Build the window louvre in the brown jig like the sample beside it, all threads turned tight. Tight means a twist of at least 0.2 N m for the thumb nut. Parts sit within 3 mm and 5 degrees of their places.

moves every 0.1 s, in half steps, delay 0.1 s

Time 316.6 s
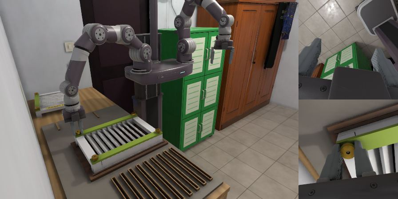C523 R410623445501600501593499537024e438510474 L607559527500600500402500518094e570465572

R503498503500618500500
R503498503500618500500
R503498503498618499500
R503498503498616499500
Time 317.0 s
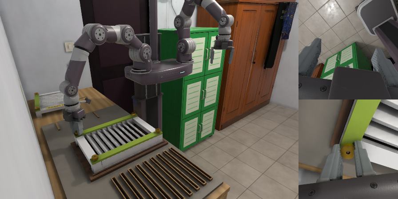C523 R410623445501600501587500450024e438510474 L607559527500600500402500518094e570465572

R503498503500616500500
R503498503500618500500
R503498503498618499500
R503498503498618499500
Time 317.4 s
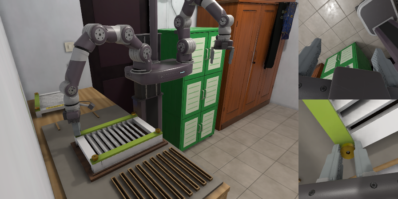C523 R410623445501600500515500401024e438510475 L607559527500600500402500518094e570465572

R504498501500618500500
R504498501500616500500
R503498500498618499500
R503498500500618500500
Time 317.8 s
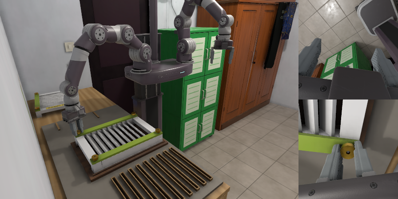C523 R410623446501600500424501435024e438510475 L607559527500600500402500518094e570465572

R503498500500616500500
R503498500500618500500
R502498501500618500500
R502498501500608500500
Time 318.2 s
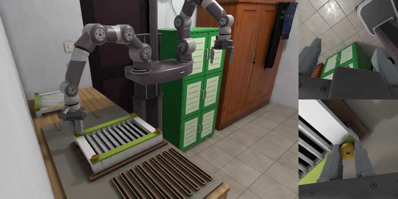C523 R410623446501600500402501519024e438510475 L607559527500600500402500518094e570465572

R502498501500566500500
R502498501500524500500
hold
hold
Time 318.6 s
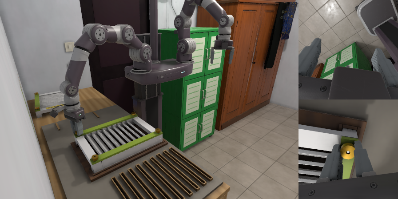C523 R410623446501600500418500557024e438510475 L607559527500600500402500518094e570465572

R502498501500500500510
hold
hold
hold
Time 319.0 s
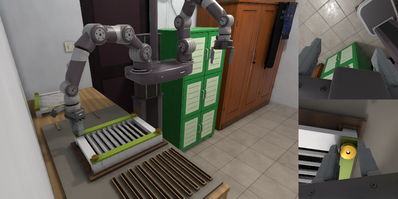C523 R410623446501600500418500557034e438510475 L607559527500600500402500518094e570465572

R502498501500492500500
R502498501500454500500
R502498501500416500500
R502498501500400500500
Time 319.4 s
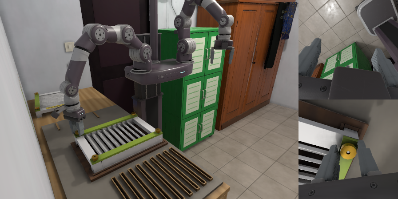C523 R410623446501600501406500535034e438510475 L607559527500600500402500518094e570465572

R502498501499396502500
R502498501498394499500
R502496501500394500500
R500496500500394500500
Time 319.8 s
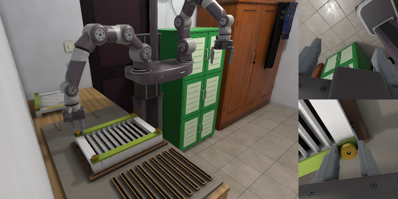C523 R410623446501600500414501449034e438510475 L607559527500600500402500518094e570465572

R502498501500396500500
R502498501500396500500
R502498501500396500500
R502498501500394500500
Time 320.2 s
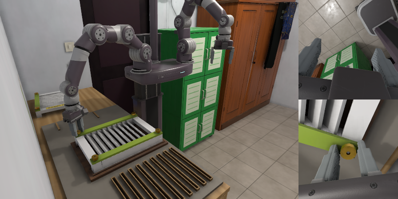C523 R410623445501600500468501405034e438510475 L607559527500600500402500518094e570465572

R502498504500396500500
R500498503500396500500
R502498501500396500500
R502498501500396500500
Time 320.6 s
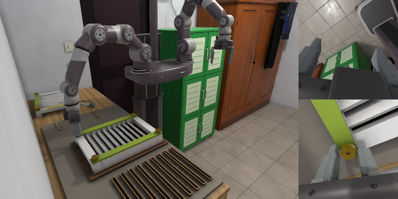C523 R410623446501600500554500416034e438510475 L607559527500600500402500518094e570465572

R502498501500396500500
R502498501500394500500
R502498501500402500466
R502496501500440500500
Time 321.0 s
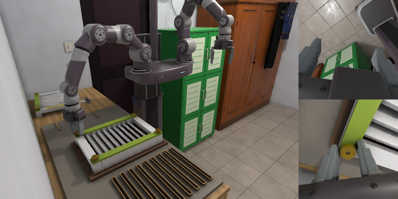C523 R410623445501600501598499479026e438510475 L607559527500600500402500518094e570465572

R502496501500480500500
hold
R502496501500508500500
R502496501500548500500
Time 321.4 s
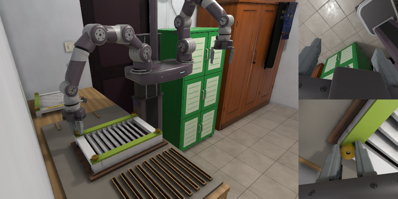C523 R410623445501600501599499486026e438510475 L607559527500600500402500518094e570465572

R502496501500590500500
R502496501500608500500
R502496501500612500500
R502496501500612500500
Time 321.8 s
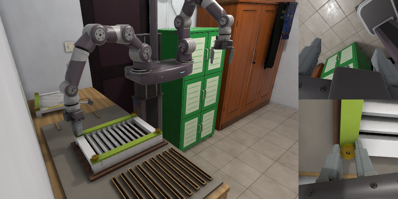C523 R410623445501600500562500421026e438510475 L607559527500600500402500518094e570465572

R502496501500612500500
R502496501500612500500
R502496501500612500500
R502496501500614500500
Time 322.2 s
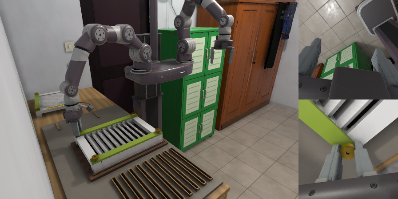C523 R410623445501600500481500402026e438510475 L607559527500600500402500518094e570465572

R502496501500614500500
R502496501500612500500
R502496501500604500500
R502496501500566500500
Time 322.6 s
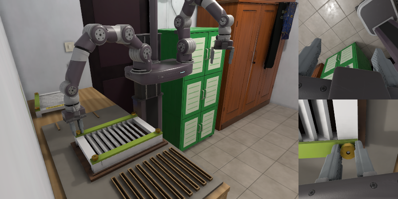C523 R410623445501600500414501448025e438510475 L607559527500600500402500518094e570465572

hold
R502496501500504500500
hold
R502496501500506500500
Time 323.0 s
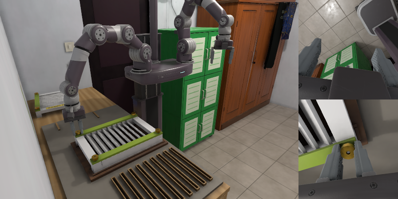C523 R410623445501600500410501457024e438510475 L607559527500600500402500518094e570465572

R502496501500530500500
R502496501500552500500
R502496501500540500500
hold
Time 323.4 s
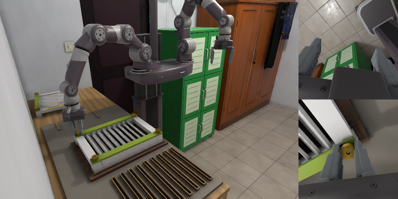C523 R410623445501600500402501480024e438510475 L607559527500600500402500518094e570465572

hold
hold
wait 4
R502496501499526502500
R502496501499546502500
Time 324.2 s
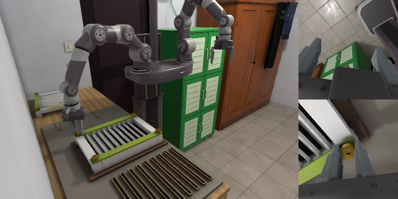C523 R410623445501600500401501483024e438510475 L607559527500600500402500518094e570465572

R502496501500536500500
hold
hold
R502496504500504500512
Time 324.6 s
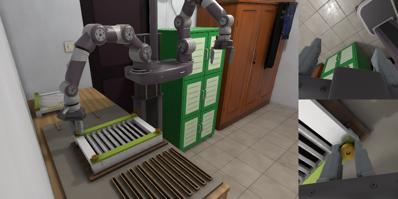C523 R410623445501600500400501502025e438510475 L607559527500600500402500518094e570465572

hold
hold
R502498501
R502494501
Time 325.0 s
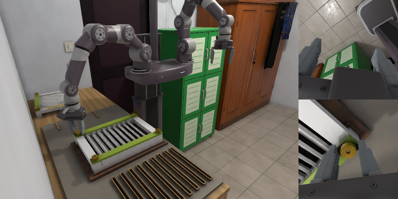C523 R410623446501600500400501503037e438510475 L607559527500600500402500518094e570465572

R502472501
R505446504
R521430521
R538422538
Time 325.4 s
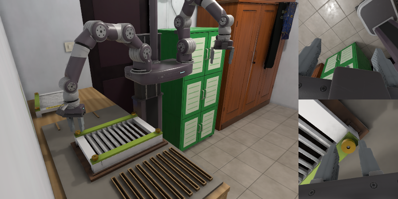C523 R411615446501600500400501504037e442501478 L607559527500600500402500518094e570465572

R546418548
R546416548500500500540
R540430540501500498540
R529450531501500498540
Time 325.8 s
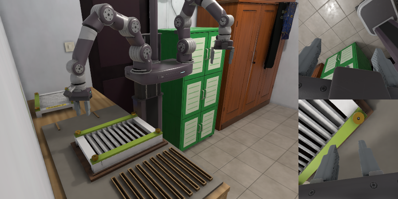C523 R419599455500600499400500504045e449488486 L607559527500600500402500518094e570465572

R515474516501500498519
R506492505
R502498501
hold
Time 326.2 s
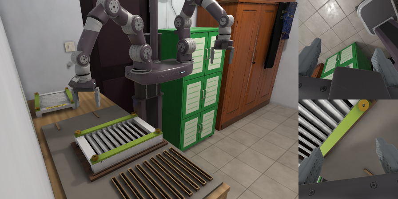C523 R423593459500600500400500504094e453482490 L607559527500600500402500518094e570465572

hold
hold
hold
hold
R502500501
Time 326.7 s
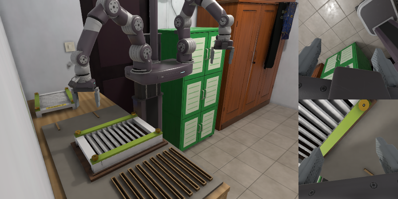C523 R423593459501600500400501504094e453482490 L607559527500600500402500518094e570465572

hold
hold
hold
hold
